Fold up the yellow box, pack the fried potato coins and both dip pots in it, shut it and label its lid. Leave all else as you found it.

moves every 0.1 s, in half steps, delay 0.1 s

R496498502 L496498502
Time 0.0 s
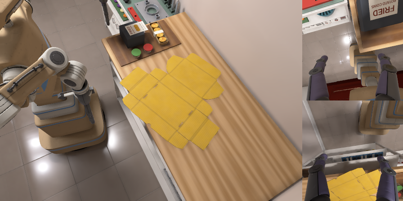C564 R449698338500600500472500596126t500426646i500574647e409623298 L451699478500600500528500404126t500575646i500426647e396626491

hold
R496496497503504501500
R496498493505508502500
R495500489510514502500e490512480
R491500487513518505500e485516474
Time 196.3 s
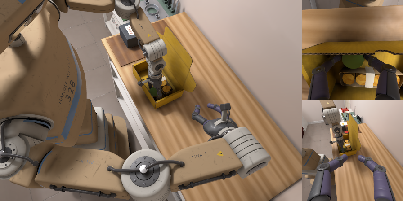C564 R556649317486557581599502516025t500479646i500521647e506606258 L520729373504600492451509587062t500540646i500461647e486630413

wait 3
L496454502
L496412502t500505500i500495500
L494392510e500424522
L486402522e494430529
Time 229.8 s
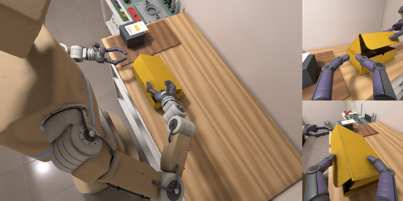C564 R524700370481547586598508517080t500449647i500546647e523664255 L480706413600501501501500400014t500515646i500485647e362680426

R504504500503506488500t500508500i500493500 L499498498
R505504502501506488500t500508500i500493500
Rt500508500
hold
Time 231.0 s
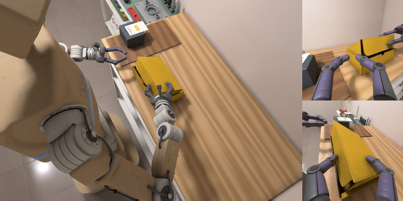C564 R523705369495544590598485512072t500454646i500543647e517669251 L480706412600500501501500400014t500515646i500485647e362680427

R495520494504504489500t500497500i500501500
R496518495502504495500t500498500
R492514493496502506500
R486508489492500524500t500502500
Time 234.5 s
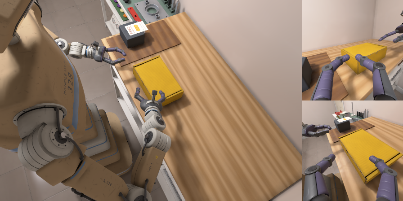C564 R512703359497547588599514496089t500447646i500552647e498666246 L479706410599500487487500401014t500515646i500485647e363680439

B474538433
B472540429
B470544422
B469547418
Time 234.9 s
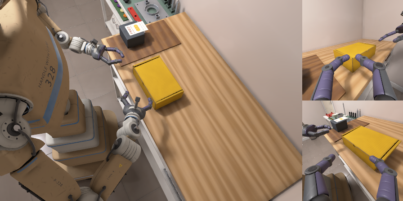C564 R498703352514547587596515477089t500447646i500552647e465666243 L476706408595500468468500405014t500515646i500485647e367680457

B468549415
B468549415
B468549414
B467549414
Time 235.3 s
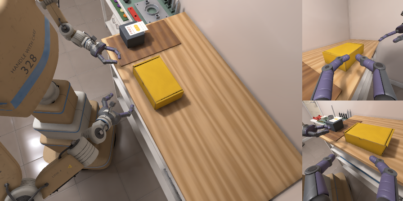C564 R480703346534548581588514454089t500447646i500552647e422666249 L471706406584500446446500416014t500515646i500485647e378680480

B467550412
B468548415
B469547418
B470545422
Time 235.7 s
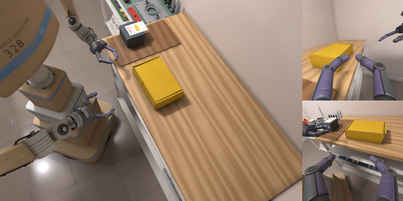C564 R460703344553548570574514434089t500447646i500552647e380666265 L466706405568500427427500432014t500515646i500485647e395680499

B471543425
B473539430
B476535437
B478533442
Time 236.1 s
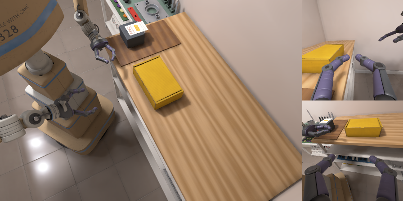C564 R444703347567548557558514420089t500447646i500552647e348666286 L462706405552500414414500448014t500515646i500485647e412680512

B480529449
B483523458
B486519465
B489514474
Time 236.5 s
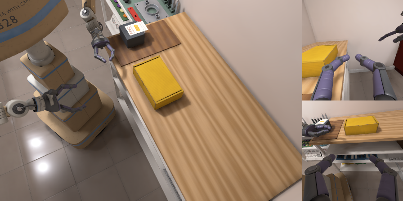C564 R433703351574548547547514413089t500447646i500552647e328666305 L460706405539500408408500461014t500515646i500485647e426680519

B493509483
hold
hold
hold
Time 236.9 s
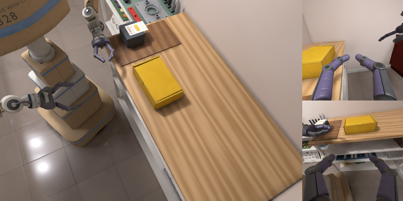C564 R430703352576548544543514411089t500447646i500552647e322666313 L459706406535500406406500465014t500515646i500485647e431680521

hold
hold
hold
hold
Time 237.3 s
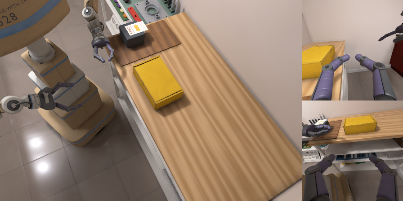C564 R430703352576548544543514411089t500447646i500552647e322666313 L459706405536500407407500464014t500515646i500485647e431680521

hold
L521488530510506480500t500505500i500495500
L542478559519514462500
L556474577524518453500
L559474580525518450500t500502500
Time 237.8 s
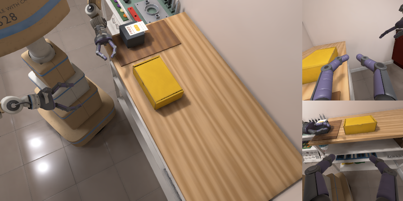C564 R430703352576547545543514411089t500447646i500552647e322666313 L463704411532503405406515469020t500519646i500482647e437674526

L559474580525516450500
L557476581525516450500
L558478583523518451500
L560480582520520450500
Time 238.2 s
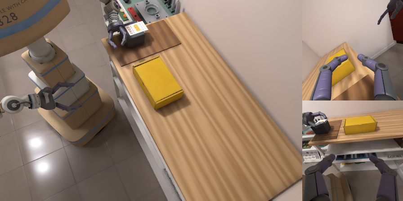C564 R430703352576548544543514411089t500447646i500552647e322666313 L475700427522511403415550486024t500521646i500480647e452652535

L560484582517520449500
L558484583516522450500
L556486584514524451500
L558488583513524449500
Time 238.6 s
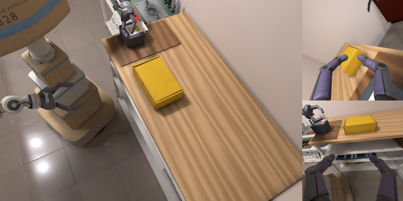C564 R430703352576548544543514411089t500447646i500552647e322666313 L487697444512518402437577507024t500521646i500480647e462633534

L556492582513524449500
L554492578514524451500
L552494575511524450500
L552496575509528449500
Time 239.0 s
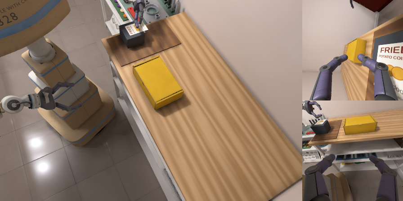C564 R430703352576548544543514411089t500447646i500552647e322666313 L499695461501526403470592524024t500521646i500480647e466628532

L549498572506530453500
L545498565505528455500
L535500550503524461500
L527502536501522466500
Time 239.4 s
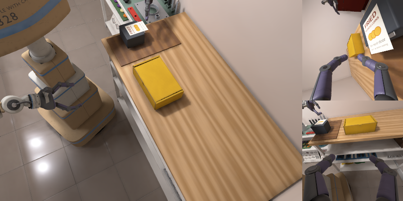C564 R430703352576548544543514411089t500447646i500552647e322666313 L509695475491532406508595532024t500521646i500480647e463635533

L523502529503520470500
L521506521503520470500
L518514514505524464500
L514514502506522466500
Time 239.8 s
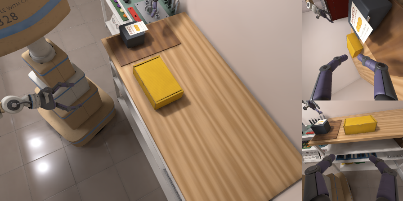C564 R430703352576548544543514411089t500447646i500552647e322666313 L515697482485536408534589529024t500521646i500480647e467639528

L505508497503514479500
hold
hold
L496496500502500499500
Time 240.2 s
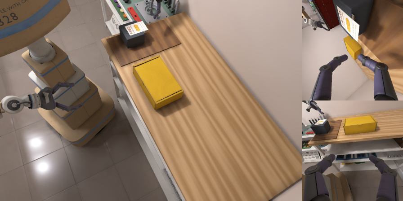C564 R430703352576548544543514411089t500447646i500552647e322666313 L517700482482540410551582526024t500521646i500480647e470642523

hold
L497496499
hold
hold
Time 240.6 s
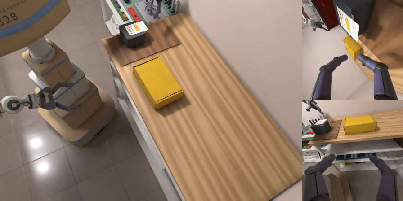C564 R430703352576548544543514411089t500447646i500552647e322666313 L517699482482541411551582527024t500521646i500480647e470642523

hold
hold
L495496498
L492496497
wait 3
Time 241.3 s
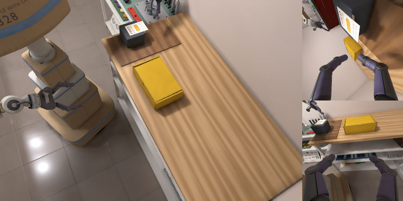C564 R430703352576548544543514411089t500447646i500552647e322666313 L517699482482541411551582527024t500521646i500480647e470641524

L492514497t500498499i500502499
L486532494t500495499i500507498
L480544492t500499500i500501500
L479544493t500497499i500504499
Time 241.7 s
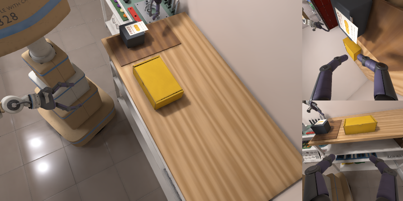C564 R430703352576548544543514411089t500447646i500552647e322666313 L516703481482541411551582527021t500519646i500482646e470643523

L473542491t500501501i500498501
L470534488
L465518484
L463506483500500500500
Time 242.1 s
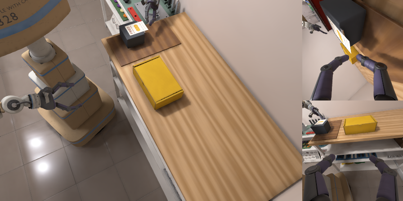C564 R430703352576548544543514411089t500447646i500552647e322666313 L511712479482541410551582527019t500518646i500483646e469648522

L463498484
L470496488
L481496494
L492496497
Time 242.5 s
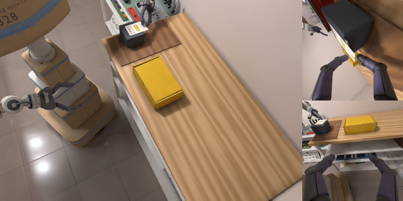C564 R430703352576548544543514411089t500447646i500552647e322666313 L505713476482541410551582527020t500518646i500482647e467643527

hold
Lt500494500i500505500
hold
Lt500494500i500505500
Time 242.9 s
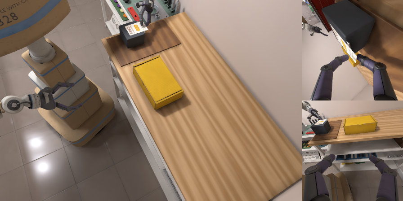C564 R430703352576548544543514411089t500447646i500552647e322666313 L504713476482541410551582527016t500516647i500484647e467642527

Lt500494500i500505500
Lt500494500i500505500
Lt500494500i500505500
Lt500495500i500506500
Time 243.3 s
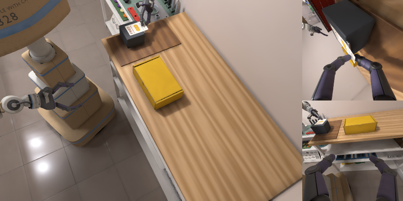C564 R430703352576548544543514411089t500447646i500552647e322666313 L504713476482541410551582527004t500509647i500489647e467642527

Lt500498499i500502499
Lt500496497i500507496
Lt500492496i500511494
Lt500491496i500514494
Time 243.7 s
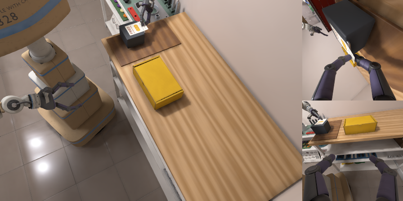C564 R430703352576548544543514411089t500447646i500552647e322666313 L504713476482541410551582527000t500507646i500491647e467642527

Rt500508500i500494500 Li500513494
Rt500514500i500488500 L499490503
Ri500488500 L504480505
Ri500488500 L511470508
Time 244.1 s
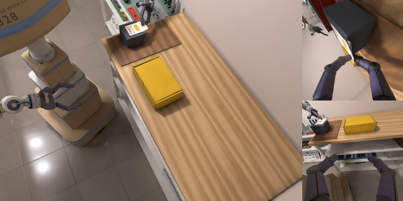C564 R430703352576548544543514411072t500456646i500545647e322666313 L504712476481540410550582526000t500505646i500491646e467642527

R498496501i500488500 L514460511t500494497
R497490499497496504500t500502500i500488500 L514450511
R496482497495492504500t500511500i500488500 L513438509
R496480497495490507500t500512500i500488500 L512422505
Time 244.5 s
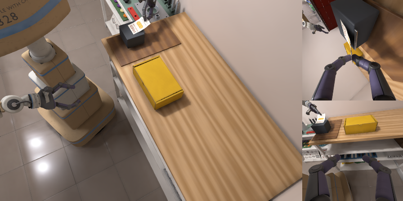C564 R430702352574549545544514412053t500461646i500531647e323666312 L508704478482541411551582527000t500504646i500492646e467638528

R498480496495490507500t500512500i500488500 L507408501
R497478495495490507500t500512500i500488500 L491416482
R496478493495490507500t500512500i500495500 L472432456
R496480491495490507500t500507500i500498500 L456458428498502501500
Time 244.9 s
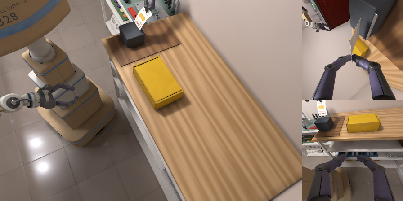C564 R430698351569554548550513414024t500477646i500518647e327662309 L509688476482541411551582527000t500504646i500492646e466625532

R495480489493490508500t500505498i500490497 L448478412
R495480489493490508500t500503500i500497500 L445490402499498498500e491476504
R497482488495490509500t500507498i500489496 L446492399503492496500
R494484487495490509500t500501501i500502501 L444494398503490496500
